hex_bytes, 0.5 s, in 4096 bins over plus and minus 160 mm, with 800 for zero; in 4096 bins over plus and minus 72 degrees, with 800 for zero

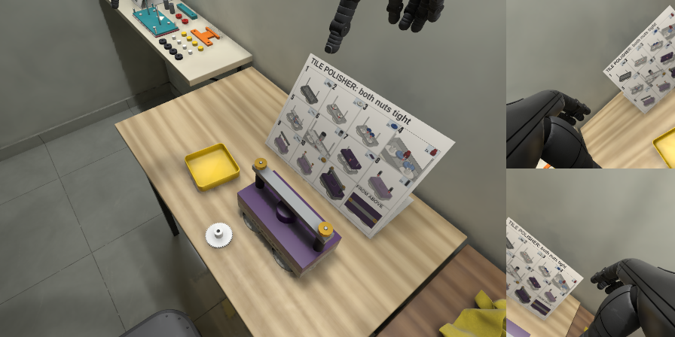R 120 159 310, 0 100 0, 82 0 57, 81, tips 13 -10 103, 18 89 104, 3 89 105, -11 90 102, -24 88 86. L -205 247 598, 0 100 0, -82 0 -57, 81, tips 13 10 103, 18 -89 104, 3 -90 105, -11 -90 102, -24 -88 86. Base. Camera 724, 0 79 62, 100 0 0

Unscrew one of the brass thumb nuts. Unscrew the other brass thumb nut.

8057F27F98008008000008008008008008008008008008008008008008008008007FC8097FC8008008000008008008008008008008008008008008008008008008009B97DA843
